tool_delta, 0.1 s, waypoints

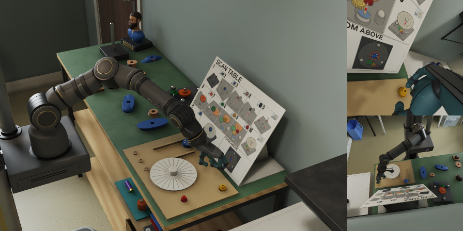R 128 974 1130, 0 100 0, 91 1 -41, 19, tips 13 18 90, 14 62 91, 5 37 62. Base. Camera 1037, 0 56 83, 100 0 0

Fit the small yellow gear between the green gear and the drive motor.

R480542510499500517499t500500500i500500500m500500500 B501501500
